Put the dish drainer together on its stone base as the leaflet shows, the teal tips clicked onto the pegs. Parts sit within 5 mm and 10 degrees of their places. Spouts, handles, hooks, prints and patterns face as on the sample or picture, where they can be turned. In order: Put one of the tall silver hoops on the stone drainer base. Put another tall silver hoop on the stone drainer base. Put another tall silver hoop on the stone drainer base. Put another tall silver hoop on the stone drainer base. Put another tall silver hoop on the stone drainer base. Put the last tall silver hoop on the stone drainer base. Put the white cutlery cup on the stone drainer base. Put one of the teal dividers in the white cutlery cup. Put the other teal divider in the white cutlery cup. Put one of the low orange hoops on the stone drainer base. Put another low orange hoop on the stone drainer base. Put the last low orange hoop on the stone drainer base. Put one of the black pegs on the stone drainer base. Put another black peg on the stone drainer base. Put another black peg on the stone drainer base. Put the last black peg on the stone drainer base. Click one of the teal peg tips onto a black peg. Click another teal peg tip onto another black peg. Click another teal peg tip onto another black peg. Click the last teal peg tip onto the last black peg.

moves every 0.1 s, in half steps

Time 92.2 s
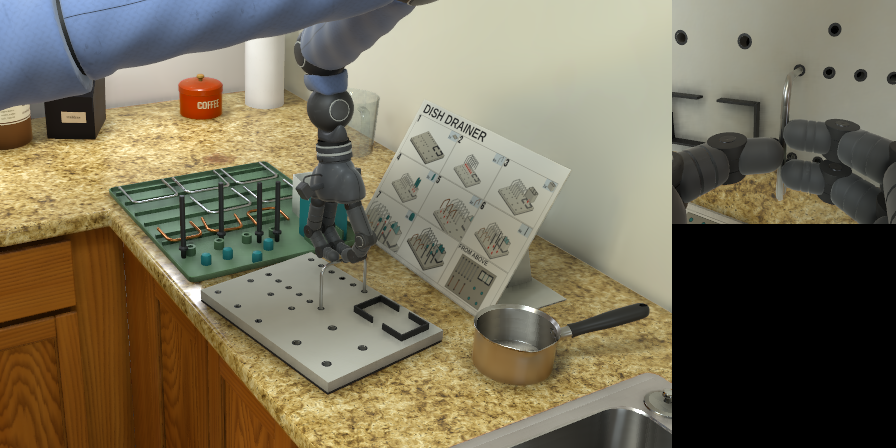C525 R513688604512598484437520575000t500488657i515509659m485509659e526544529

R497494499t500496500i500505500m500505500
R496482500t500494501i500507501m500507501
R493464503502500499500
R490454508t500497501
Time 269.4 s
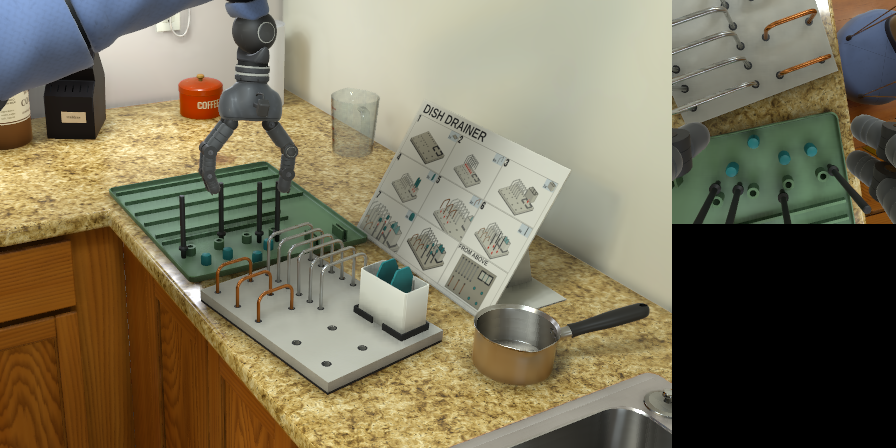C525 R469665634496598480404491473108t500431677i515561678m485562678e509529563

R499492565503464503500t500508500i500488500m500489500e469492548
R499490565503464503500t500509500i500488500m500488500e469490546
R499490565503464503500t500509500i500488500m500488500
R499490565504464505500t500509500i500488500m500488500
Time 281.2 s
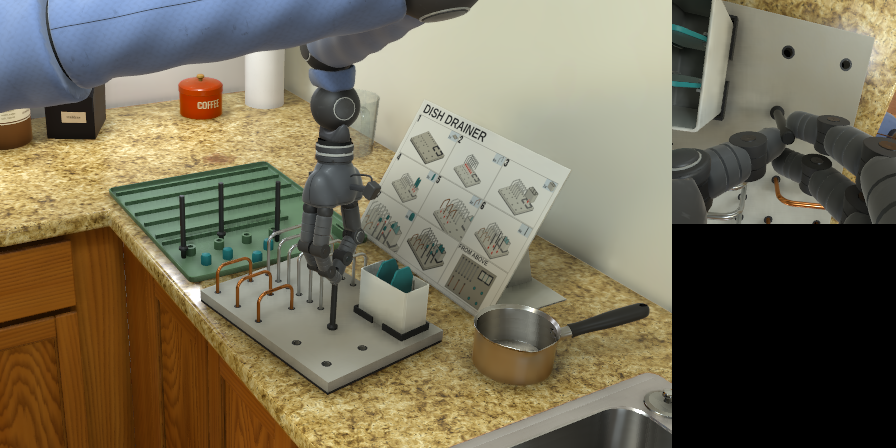C525 R508680582502599483432489427000t500490676i515511678m485502675e528543504

Rt500509496i500486494m500497498
R497502497t500503499i500495498m500499499
Rt500499500i500501500m500501500
R497500499t500498500i500502500m500502500
R496498500t500497500i500503500m500503500
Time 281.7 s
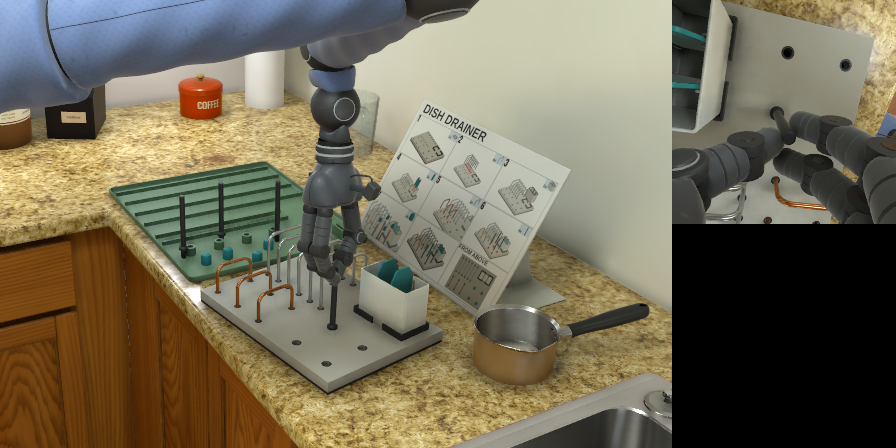C525 R508680581502599483432489427000t500488676i515513678m485503675e528544504

R496492500t500496500i500503500m500505500
R496484500t500494501i500504500m500510502
R496478500t500496501i500502500m500510503
R494470507m500508502
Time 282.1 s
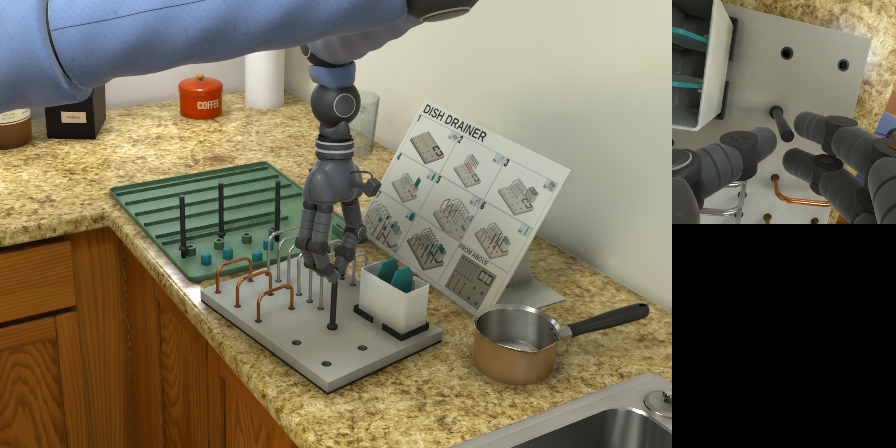C525 R508678581502599483432489427010t500482676i515517678m485512677e528543503

R492462514t500498500i500502499m500506501
R487458528i500502500m500504501e493476522
R483460545500502500500e492474540
R477466567t500499500e492478561
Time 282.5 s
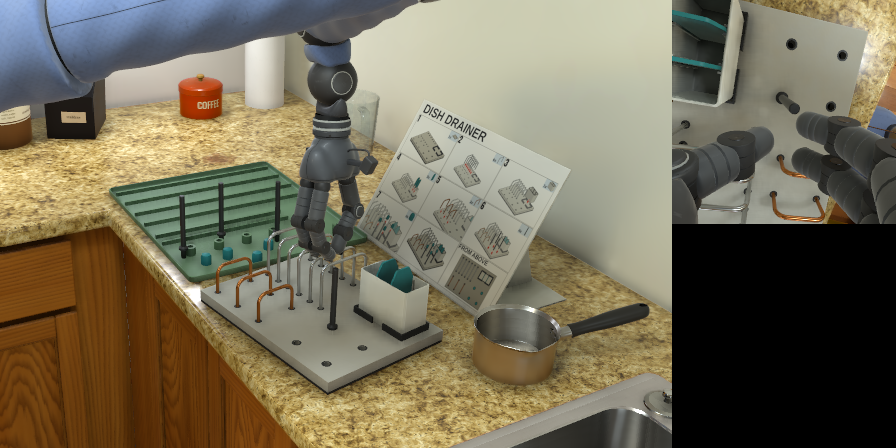C525 R506670587502599483432489428015t500481676i515519678m485517678e526538507

R472474582m500501500e489484577
R466482595501500502500e486488591
R464488602501502502500e483494599
R464490606e480496602
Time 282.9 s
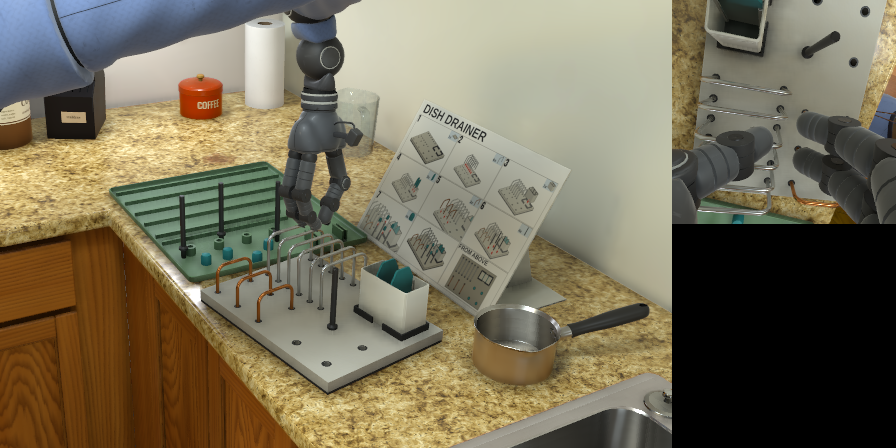C525 R500666607501599483431488428016t500480676i515519678m485518678e523534527

R462490607e477500601
R462488607501500502500e473500601
R462488607501502502500e469502598
R462490607503502501500e466506595
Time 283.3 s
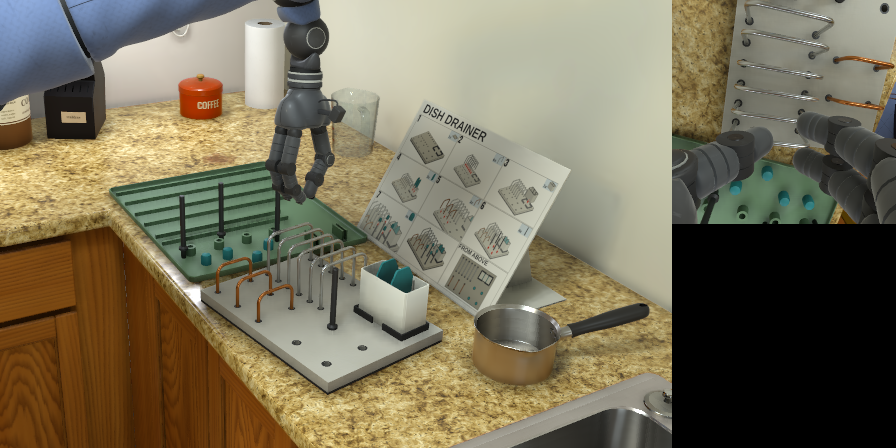C525 R493665630500598483431487429016t500480676i515519678m485518678e517533549

R462490607e463508594
R464490606e459508593
R465492604503502501500e457510589
R466498595
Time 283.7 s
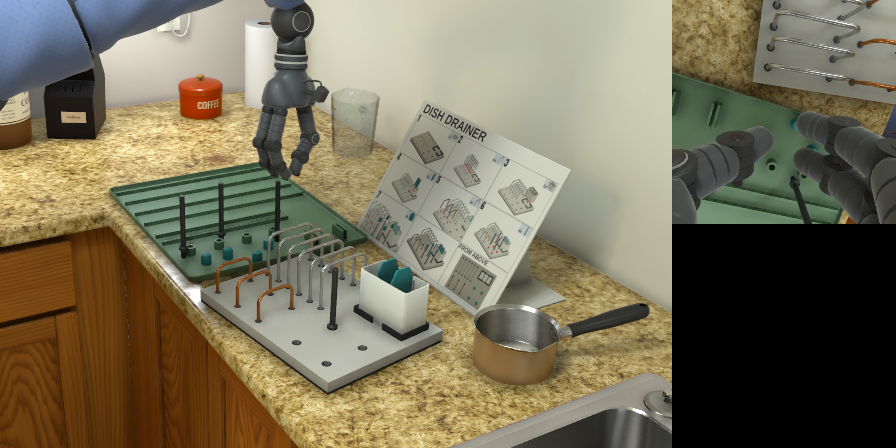C525 R486664653499599483430487430016t500480676i515519678m485518678e507533569

R470504583
R475514563
R482522548
R488526530
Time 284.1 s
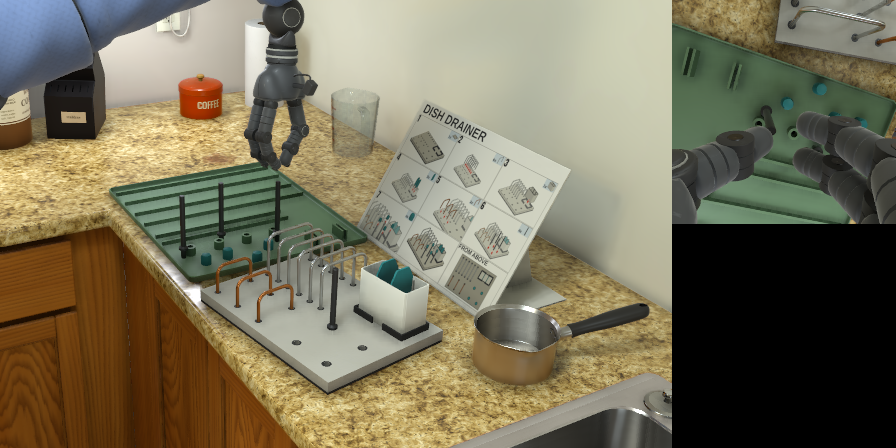C525 R481667668498599483430487430016t500480676i515519678m485518678e500537582

R493528516
R496520506
R496514500
hold
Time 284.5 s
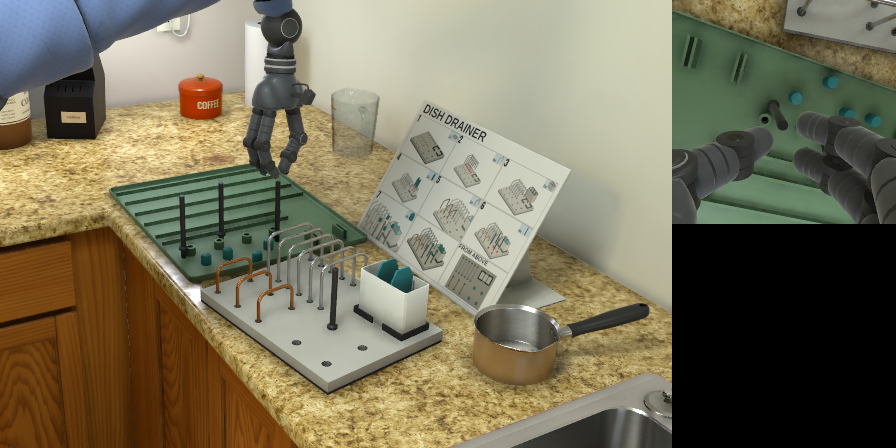C525 R481672670498599484430487430016t500480676i515519678m485518678e500541585

hold
hold
hold
R498508501
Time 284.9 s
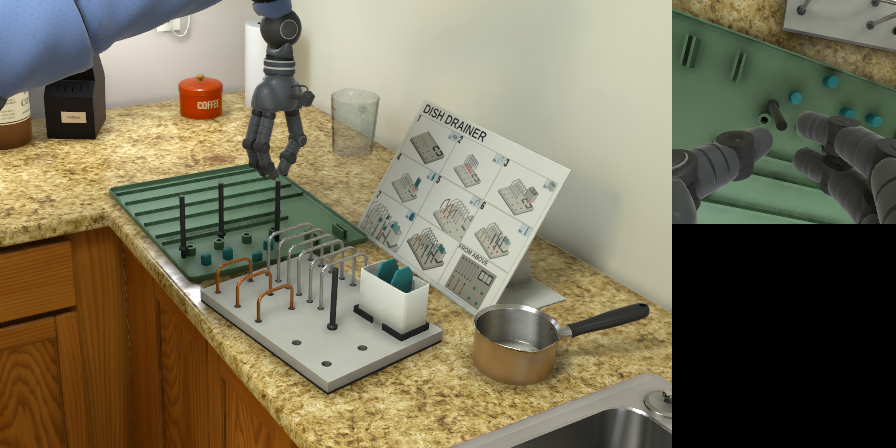C525 R480672670498599484430488430016t500480676i515519678m485518678e500541585

R498518501500502500500
R497528499
R497528499500500500500
R496524500
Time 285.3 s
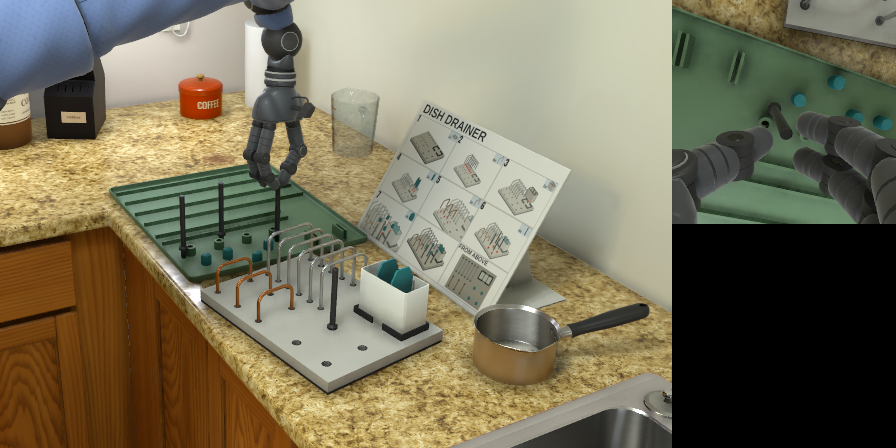C525 R481678670498599484429487430016t500480676i515519678m485518678e500545586

R496516500
R497506499
hold
hold
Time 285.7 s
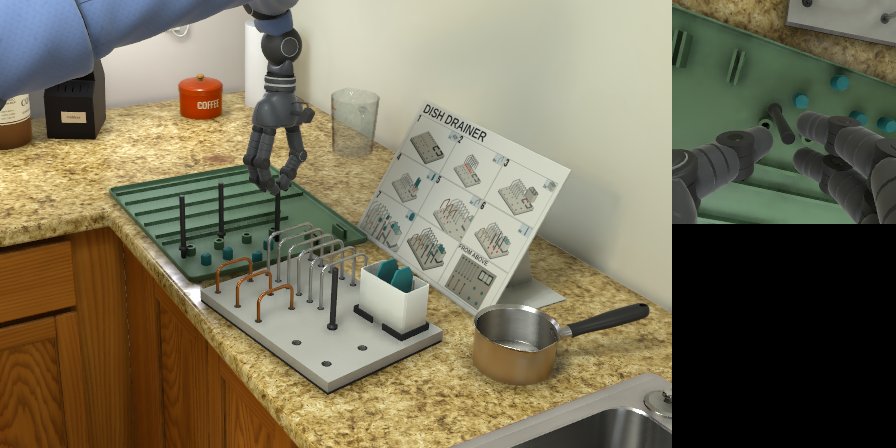C525 R481680670498599484430487430016t500480676i515519678m485518678e500546587

Rt500505500i500494500m500495500
hold
Rt500505500i500494500m500495500
Rt500505500i500494500m500495500
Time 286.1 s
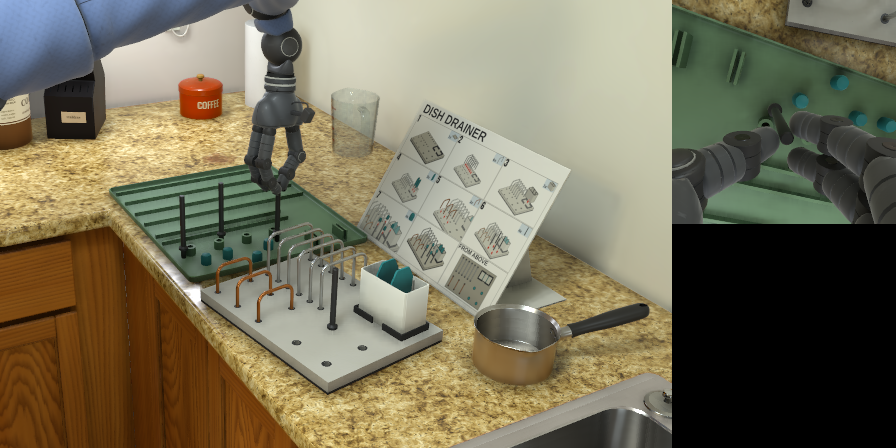C525 R481680670498599484430487430005t500485677i515513679m485513678e500546587

Rt500505500i500494500m500495500
Rt500499500i500499499m500495500
Rt500503499i500496498m500498499
Rt500509496i500491496m500495497
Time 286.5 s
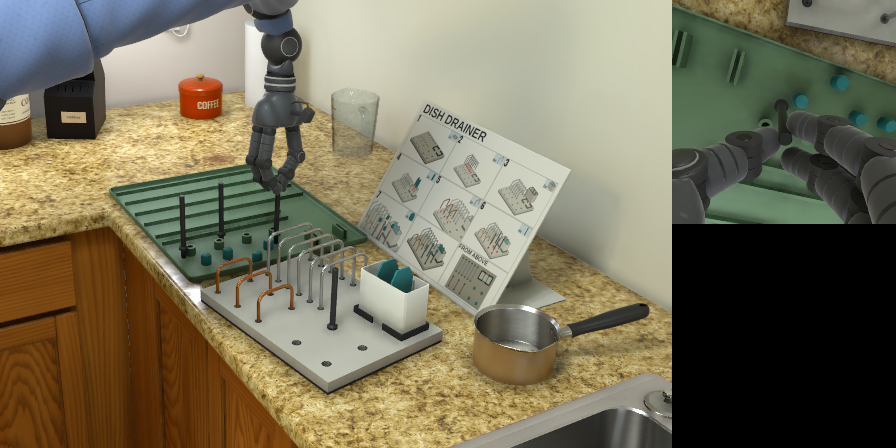C525 R481680670498599484430487430002t500486677i515511678m485509678e500546587

Rt500516493i500487495m500491495
Rt500516492i500486494m500491496
Rt500514493i500485493
Rt500513494i500484493
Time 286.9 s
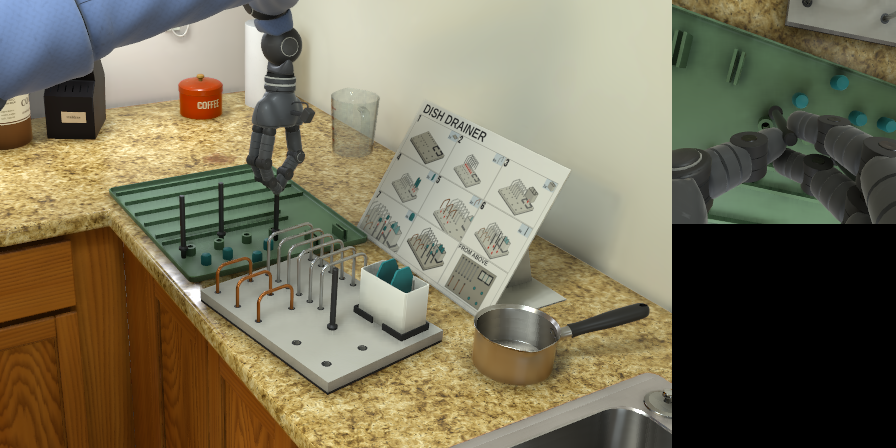C525 R481680670498599484430487430000t500490675i515511678m485503675e500546587

hold
Rt500508497i500488495m500499500
Rt500504499i500491497m500503502
Rm500502501
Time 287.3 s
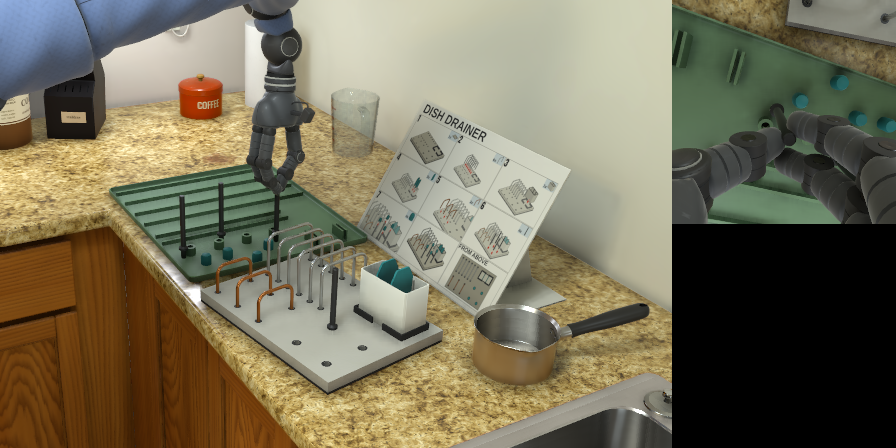C525 R481680670498599484430487430000t500489676i515511679m485503675e500546587

Rt500505498
hold
hold
R496488500e495494504
R496478500
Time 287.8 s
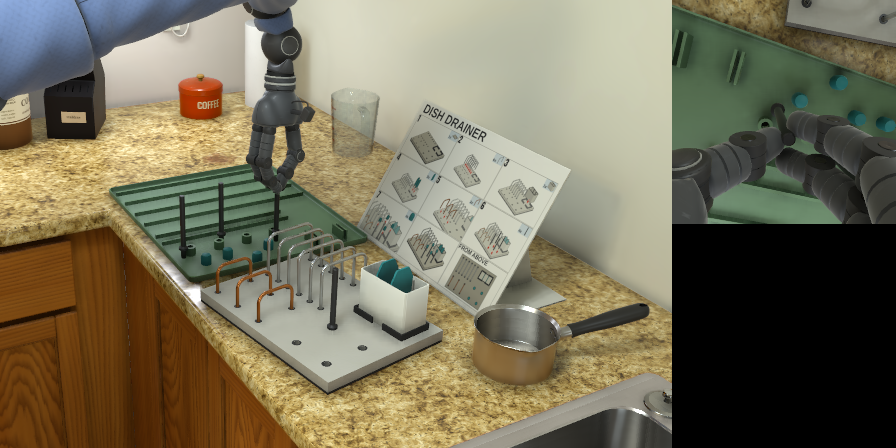C525 R481679670498599484430487430000t500489676i515511679m485505676e500546587

R497460497
R499444492
R504424483
R507414474
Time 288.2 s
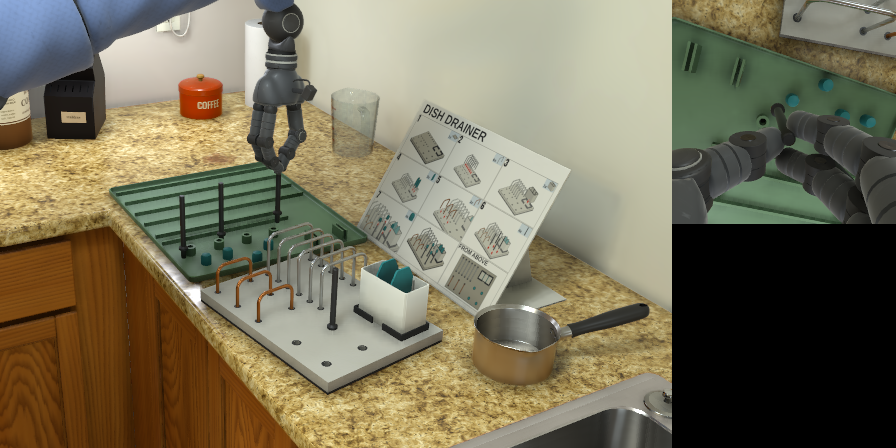C525 R481666668498599484430488430000t500489676i515511679m485505676e501539583

R511414457e511448455
R518420442t500507497i500490496m500499500e507432446
R525436426t500509496i500488495m500498499e510432436
R531448415t500510495i500487494m500497498e520448424
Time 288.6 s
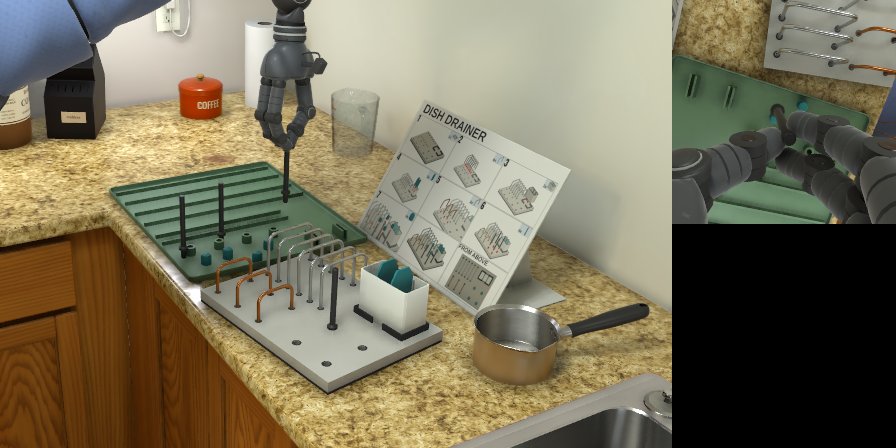C525 R486651654499599484430488430000t500489676i515511679m485504676e503524570

R535464403498498501500t500509496i500488495m500498499e533472414
R536474398t500510496i500487495m500498499e537486408
R537482396t500511495i500486494m500497499e535490407
R537482396t500513494i500485493m500496498
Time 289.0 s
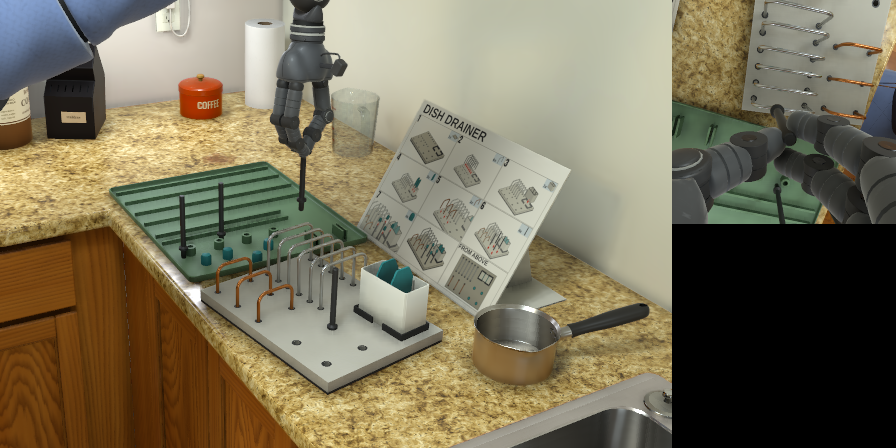C525 R494647636498599485430488429000t500490676i515511679m485503675e511519549

R537482396t500511495i500486494m500497499
R535482396498498501500t500512494i500484493m500496498
R536484398t500513494e522500401
R537484396i500483493m500495498
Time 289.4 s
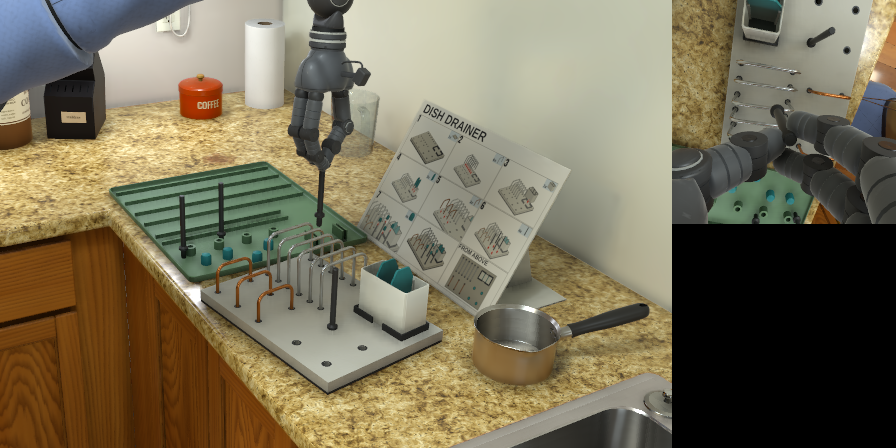C525 R503643611498599485431488429000t500490676i515511679m485503675e517518526

R537484396
R535488396497498499500
R535498396e513518401
R534508401e510524404
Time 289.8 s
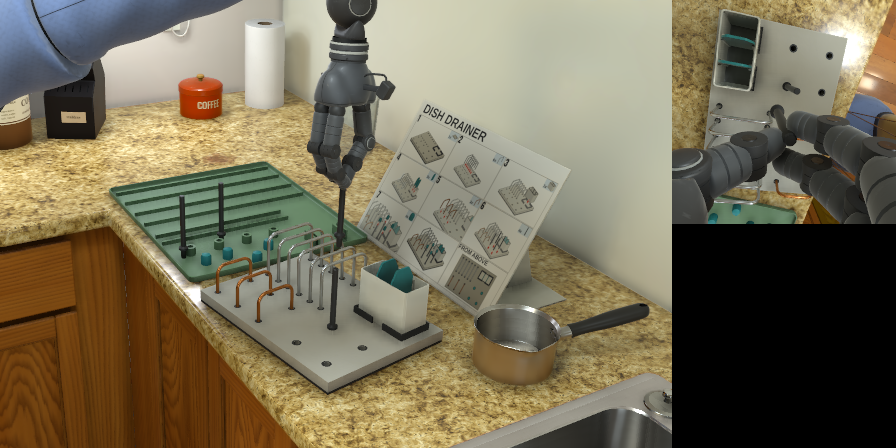C525 R511642589498599484432488428000t500490676i515511679m485502675e520521503

R532524406t500511495i500485494m500498499e511534412
R529542416t500512494i500484493m500496498e513544422
R525560432t500513494i500483493e514552443
R520574445497498499500t500511495i500485493m500497498e518564457
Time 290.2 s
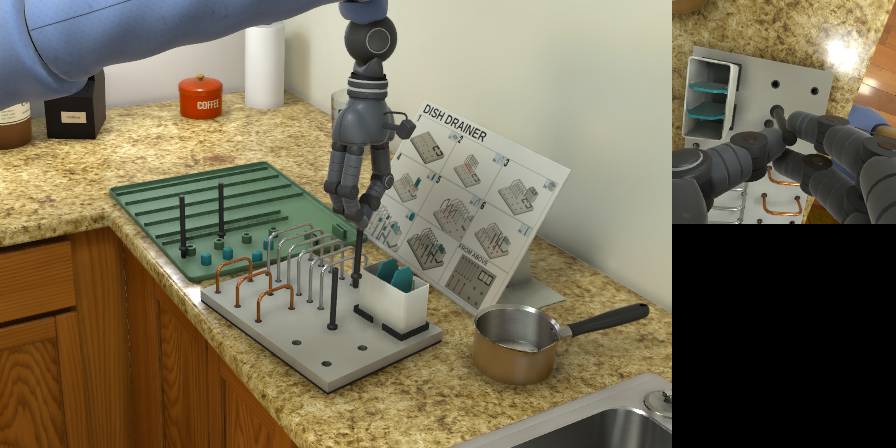C525 R518653572498599484432487428000t500490676i515511679m485502675e522529486

R511580461t500509496i500486494m500499499
R505578474t500511495i500485493m500498499
R501564487t500509496i500486494m500498499
R500548494502500499500t500511495i500485494m500497499
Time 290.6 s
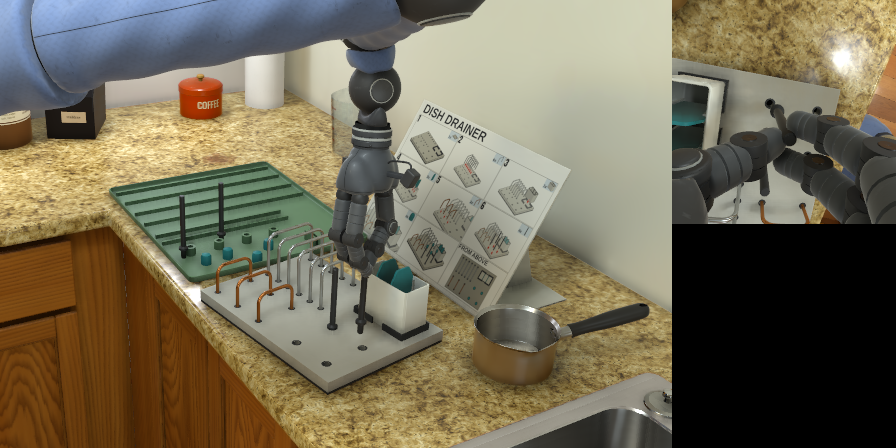C525 R520669567498599483432486428000t500490676i515511679m485503675e525539483

R497528499t500512494i500484493m500496498
R497514499t500508497i500487495m500499500
R497504499t500504498i500490496m500502501
hold
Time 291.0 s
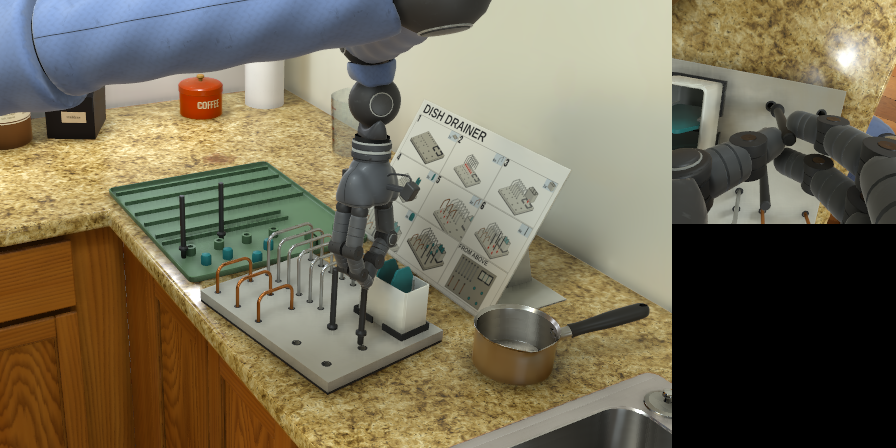C525 R520673567498599484432487428000t500489676i515511679m485503675e526542483

Rt500505498
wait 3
R496496500
hold
R496496501
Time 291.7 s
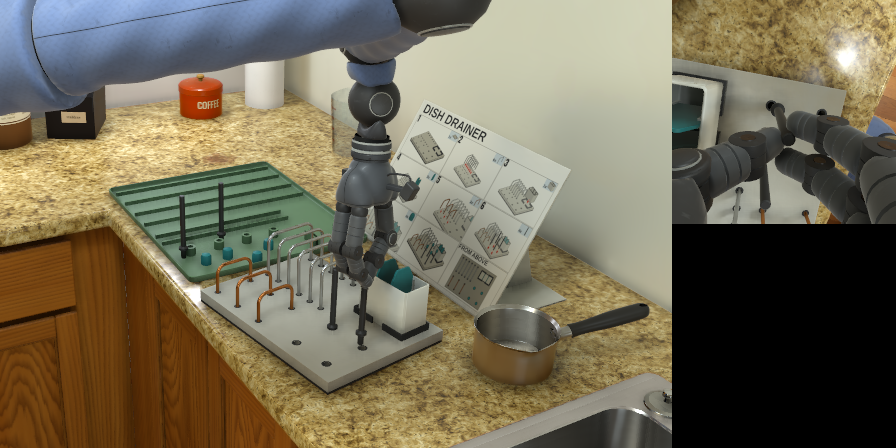C525 R520672567498599484432487428000t500489676i515511679m485504676e526542483

R496496501
hold
hold
R497500499503500497500
R497502499505500496500
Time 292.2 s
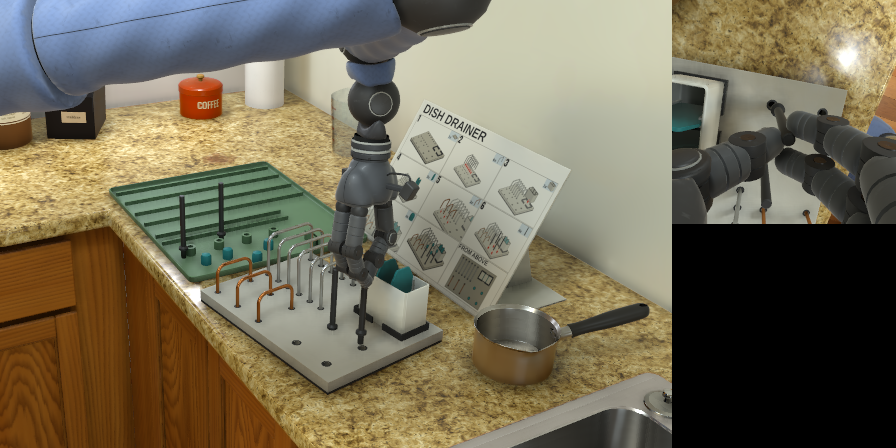C525 R520673567499599484432488428000t500489676i515511679m485504676e526542482

R497504499
R498504501e501502497
R498502501502500499500e499500498
hold
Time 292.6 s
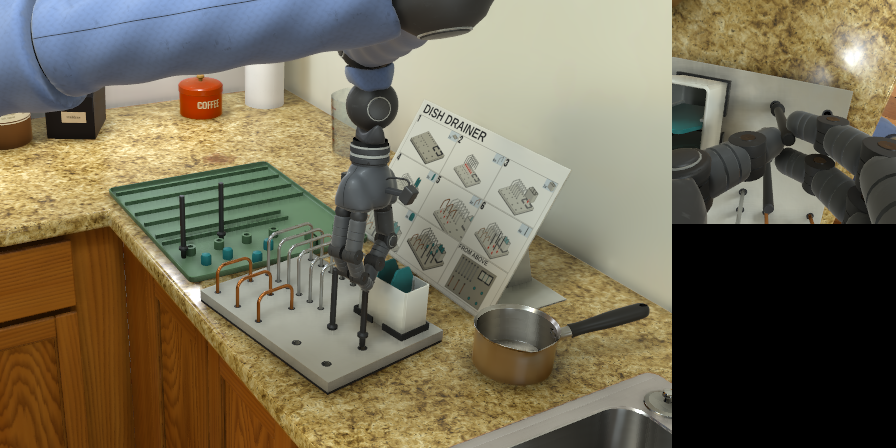C525 R520674567500599486432490427000t500489676i515511679m485504676e526542482

hold
hold
hold
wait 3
R497498499499500498500
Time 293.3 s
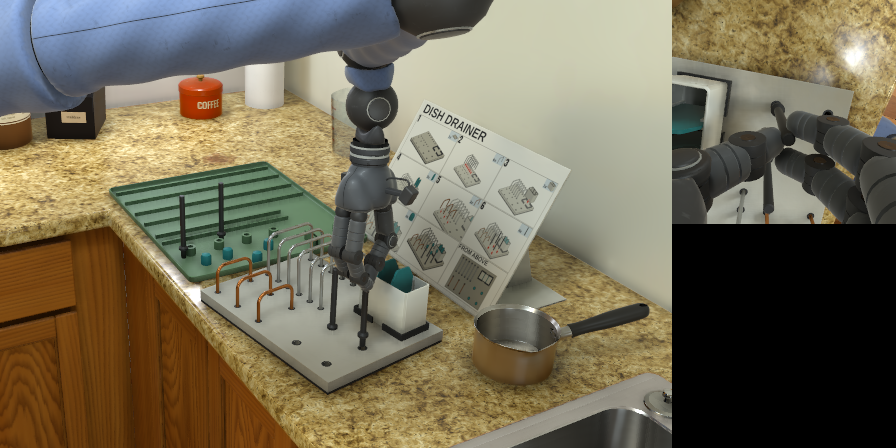C525 R520674567500599487432490427000t500489676i515511679m485504676e526542481

R497500499
R496502500
R496504500
R497506499
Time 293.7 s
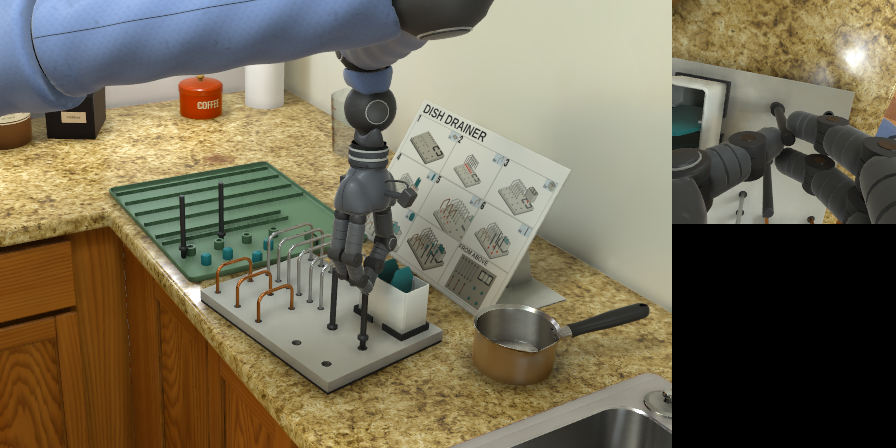C525 R520675567501599486432491427000t500489676i515511679m485504676e526543482

R497506499
hold
Rt500506498i500489496
Rt500508497i500488495m500499499
Rt500509496i500487494m500497499
R497500499t500512495i500485493m500496498
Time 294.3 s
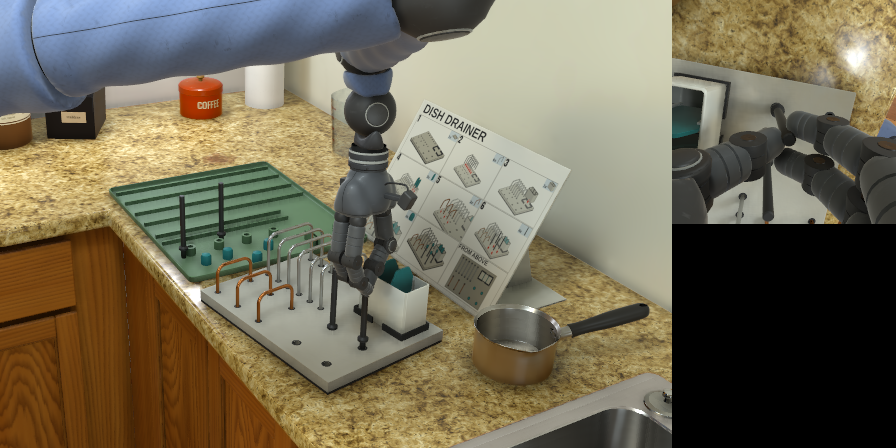C525 R520676567501599486432491427000t500489676i515511678m485503675e526543482

R498504501t500513494i500483493m500495498
R496508501t500513494m500495498
R496514501498498501500i500483492
R497518499e507526502
